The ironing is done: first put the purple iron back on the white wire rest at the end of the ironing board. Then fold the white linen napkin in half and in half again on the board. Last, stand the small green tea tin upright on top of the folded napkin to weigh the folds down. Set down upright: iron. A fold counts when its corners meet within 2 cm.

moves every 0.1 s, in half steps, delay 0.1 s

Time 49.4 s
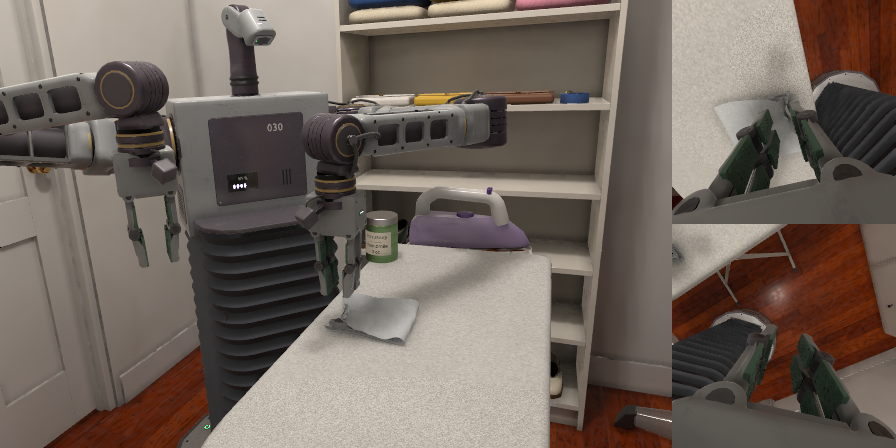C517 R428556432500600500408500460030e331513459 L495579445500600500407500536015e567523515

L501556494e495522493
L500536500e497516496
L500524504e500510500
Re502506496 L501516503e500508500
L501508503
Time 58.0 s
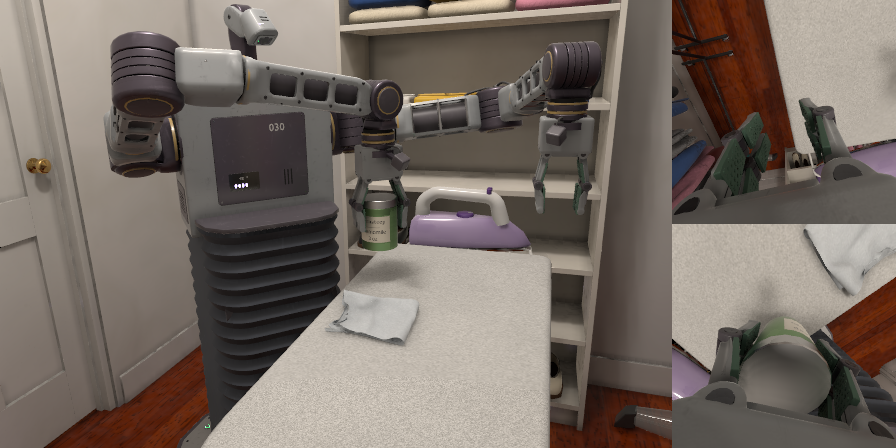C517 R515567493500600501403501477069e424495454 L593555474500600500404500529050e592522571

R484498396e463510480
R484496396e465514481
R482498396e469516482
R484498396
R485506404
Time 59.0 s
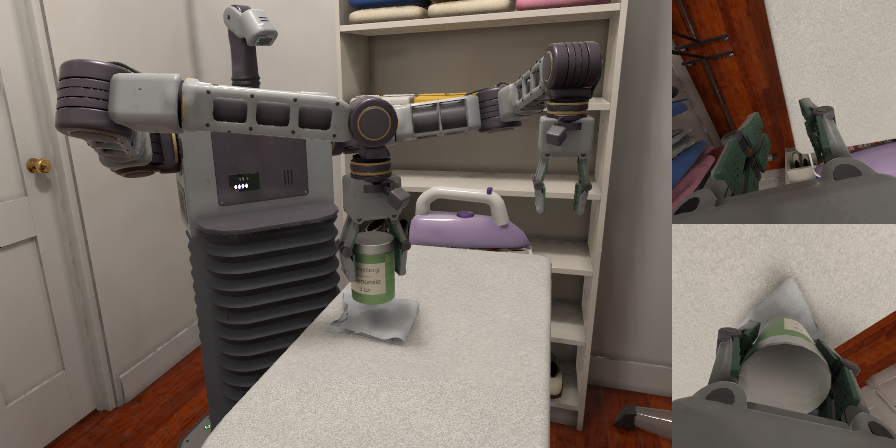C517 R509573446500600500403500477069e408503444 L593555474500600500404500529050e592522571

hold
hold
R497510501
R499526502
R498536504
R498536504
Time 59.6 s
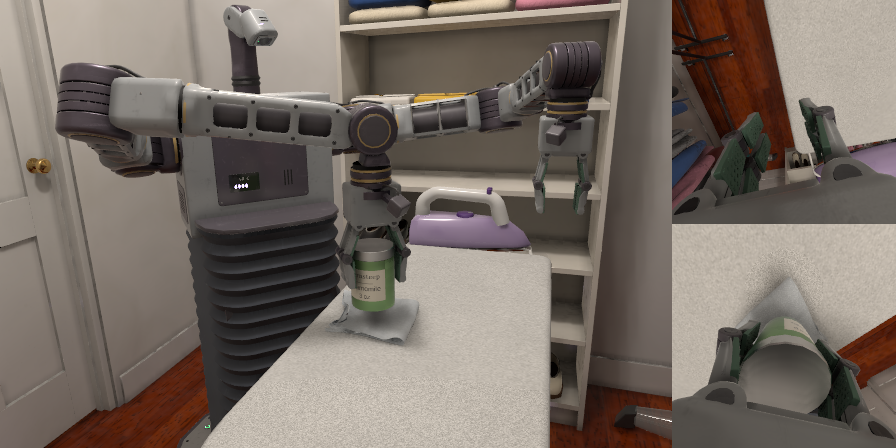C517 R509576446500600500403500477069e408505444 L593555474500600500404500529050e592522571

R496528503
R497516501498500499526
R497506501
hold
hold
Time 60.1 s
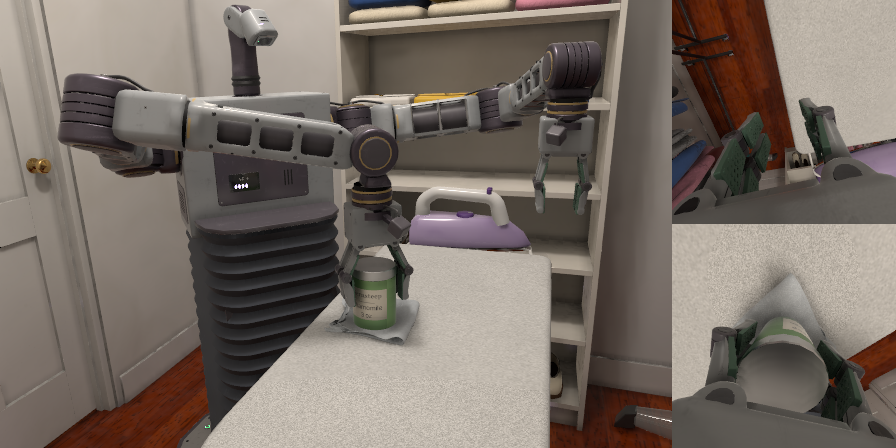C517 R509583446500600499403500477076e409508443 L593555474500600500404500529050e592522571

R497498501
hold
hold
hold
R496482503e507490504
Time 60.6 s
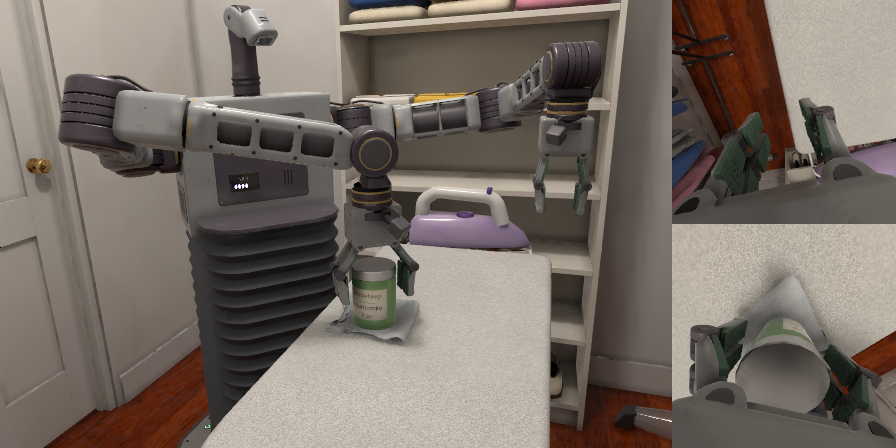C517 R509583446500600499403500477096e409508443 L593555474500600500404500529050e592522571

R496462503500500500503
R497432501
R497410501502500501504
R490398506
R479396512
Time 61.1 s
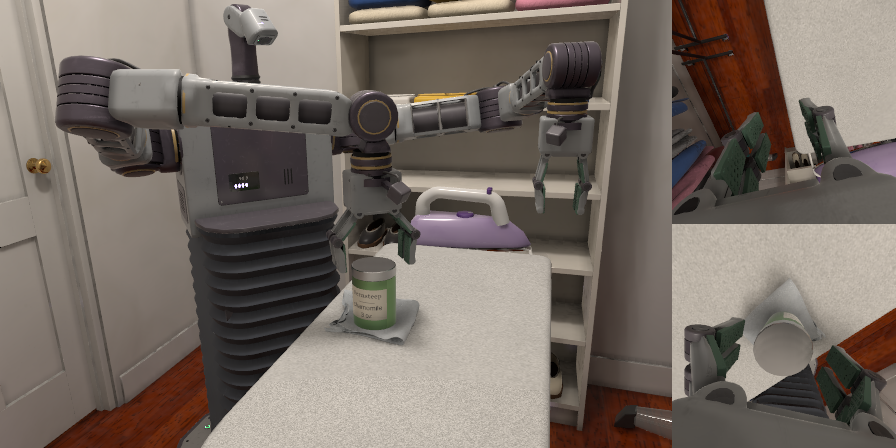C517 R509567447500600500403500477100e408502444 L593555474500600500404500529050e592522571

R463406522e472458511
R452422530
R458446526
R471466519
R484486510
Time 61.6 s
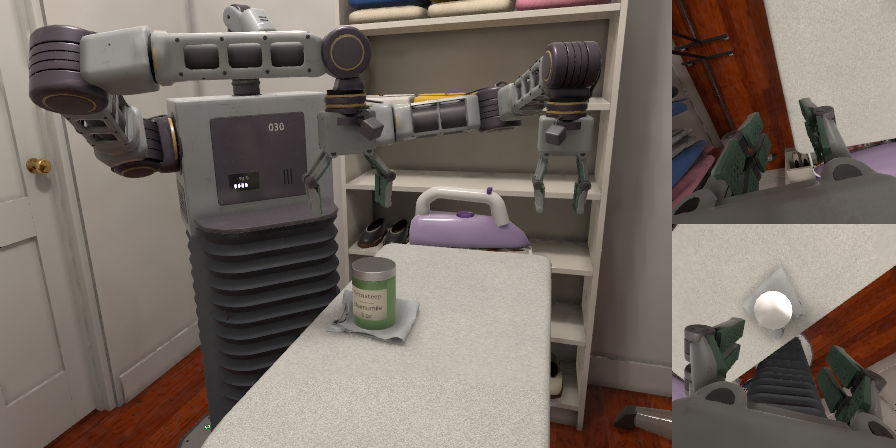C517 R500547453500600500403500477100e399492447 L593555474500600500404500529050e592522571

hold
R497498501
hold
hold
hold
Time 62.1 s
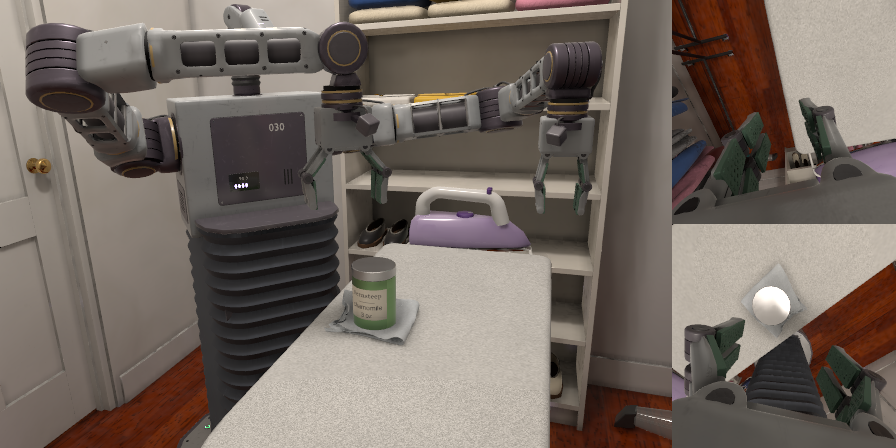C517 R499546453500600500403500477100e397492447 L593555474500600500404500529050e592522571

hold
hold
hold
hold
hold
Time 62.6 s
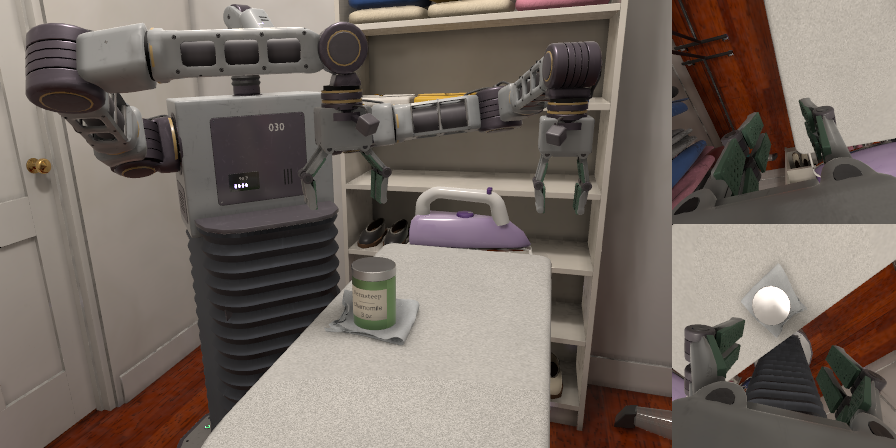C517 R499546453500600500403500477100e397492447 L593555474500600500404500529050e592522571

hold
hold
hold
hold
hold
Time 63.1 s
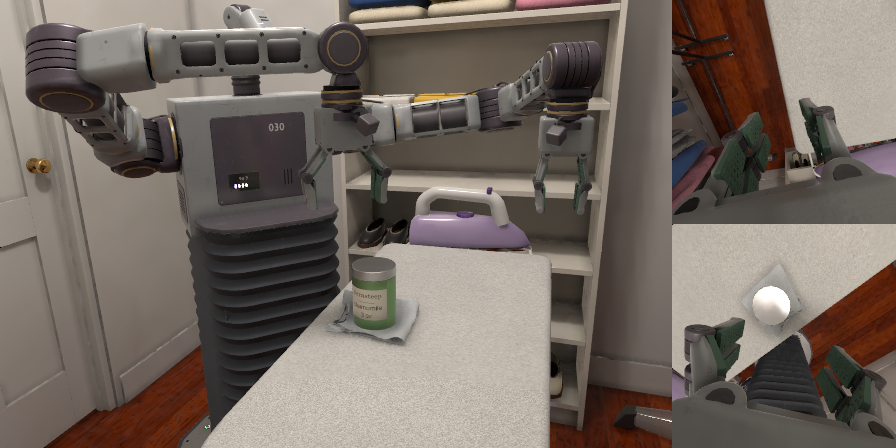C517 R499546453500600500403500477100e397492447 L593555474500600500404500529050e592522571

done
